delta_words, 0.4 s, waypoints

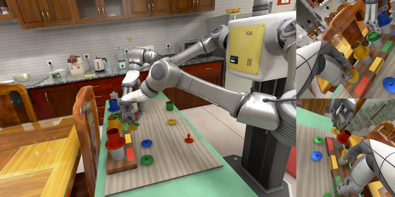R -102 295 744, -1 100 0, -47 -1 -89, 67, tips 12 9 134, 26 92 135, 7 92 135, -11 43 71. L -94 299 545, -17 98 5, 94 18 -28, 3, tips 17 -40 134, 26 -60 136, 7 -58 135, -11 -47 60. Base. Camera 485, -4 37 93, 99 11 0

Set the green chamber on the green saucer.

R right 66 down 29 away 75 ccw 12 tipright 1 close 1t500500500i500500500m500500500r500500500 L left 52 up 24 away 49 tipaway 1 cw 1 tipleft 2 close 3t500490497i499506498m499503498r500500500 B500500500
